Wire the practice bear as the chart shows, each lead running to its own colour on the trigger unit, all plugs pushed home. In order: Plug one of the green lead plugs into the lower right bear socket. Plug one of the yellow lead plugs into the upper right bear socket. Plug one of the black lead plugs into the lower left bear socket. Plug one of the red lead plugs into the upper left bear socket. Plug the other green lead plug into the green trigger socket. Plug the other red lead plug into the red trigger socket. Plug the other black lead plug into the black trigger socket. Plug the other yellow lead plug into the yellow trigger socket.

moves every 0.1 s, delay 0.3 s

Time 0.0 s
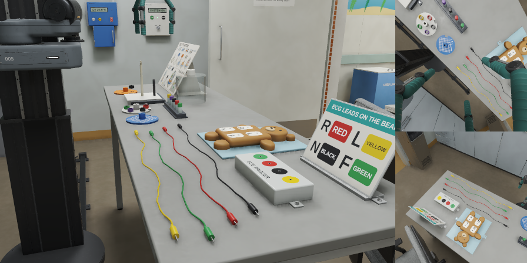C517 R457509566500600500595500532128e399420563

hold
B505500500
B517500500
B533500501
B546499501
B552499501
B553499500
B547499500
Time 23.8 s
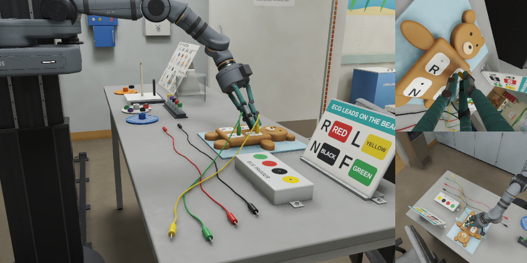C517 R543578525540581457590474535015e464488548

R499505500501500501500
R499500500
R499498500
R499498501500500500500
hold
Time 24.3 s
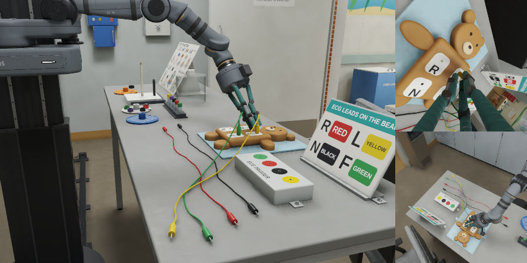C517 R543578525541580457590473535015e464487548

hold
hold
R499498501500500500510
R499498501500500500509
hold
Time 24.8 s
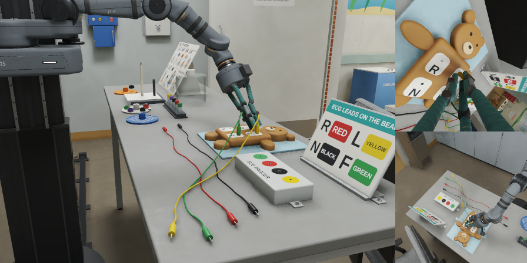C517 R543578525540581457590473535015e464486548

hold
R498495502
R493485507
R486477513502500501500
R481473517504501503500
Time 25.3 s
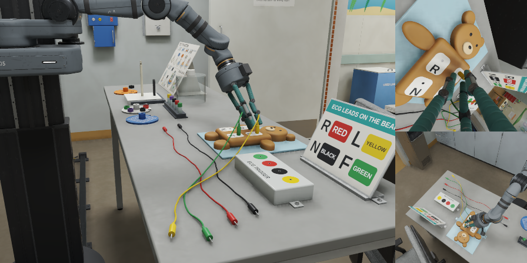C517 R543577526540581457590474535025e464486548

R478476516508503505500
R477483513512504508500
R477489510514505509500
R478493509516505510500
R479496510516505510500
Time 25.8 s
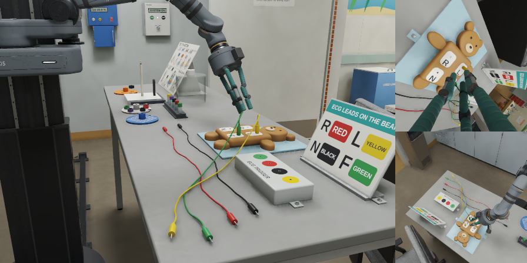C517 R534565533536586464592475531025e460470550

R480497509516505510500
R480499510516505509500
R480500509517505509500
R479501508517505510500
R480502508517504510500
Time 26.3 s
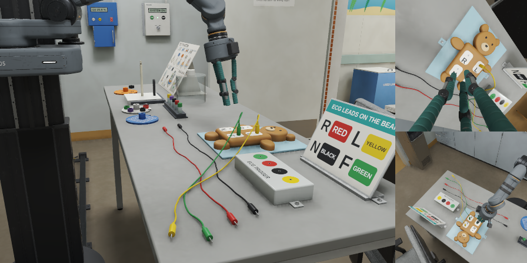C517 R523561538518597486597484516025e458461542

R480503509516504509500
R480503509516505509500
R480504508516505509500
R481506508516505509500
R480507508516505509500
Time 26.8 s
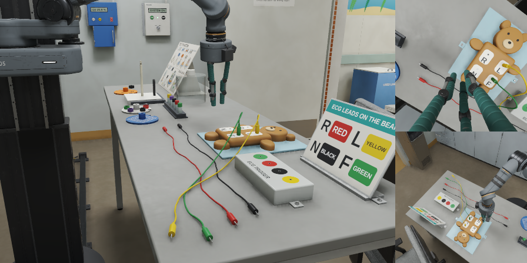C517 R512562543501599514600498505025e459460531

R481508507516505509500
R480511507516505509500
R480514507516505509500
R481516508516505509500
R481519508516505509500
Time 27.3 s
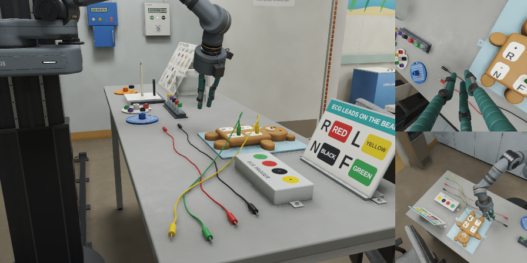C517 R501566547488590542599514497025e461466520

R481522507516505508500
R480525507516504508500
R482524507514504508500
R484521506512504507500
R490514504508503504500
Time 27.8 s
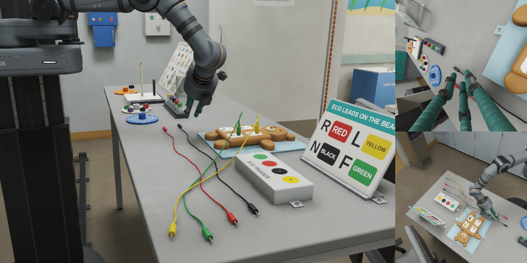C517 R490576551480570568595532495025e463481509

R495507502
hold
R500500500
hold
hold
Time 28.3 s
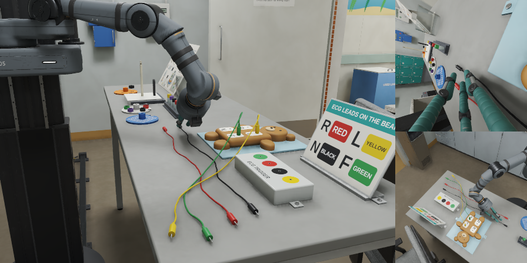C517 R484584553477557579591540497025e462498503

R498502509500500501500
R495504518
R494505524500499501500
R494505524
R494507520500499500500
R496509515
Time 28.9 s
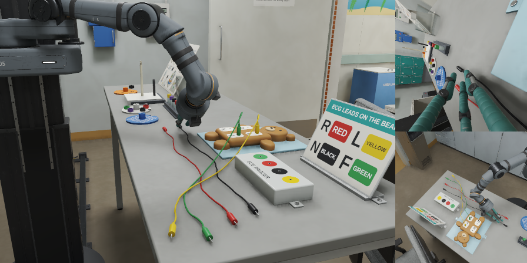C517 R483585557477557579591541497025e463497506

R498511509
R499512505
hold
R500506501
hold
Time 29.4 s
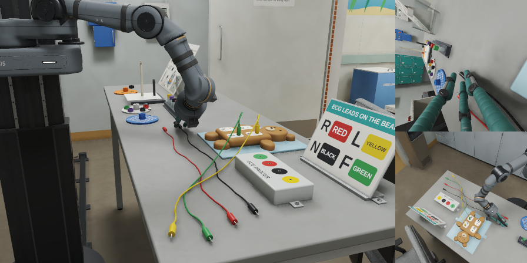C517 R481589567475557578591542498025e464499512

hold
hold
R500505501499499500490
R500505501499499500490
R500505501499500500490
R499504501499500500479
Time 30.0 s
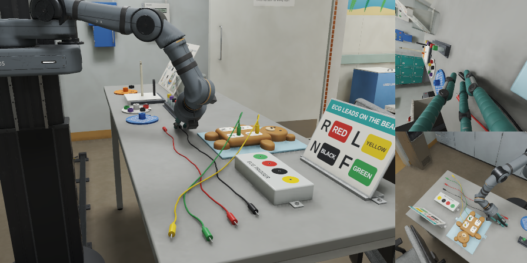C517 R481589567476556579591542498024e464501512

hold
hold
hold
hold
R499490499496498498500
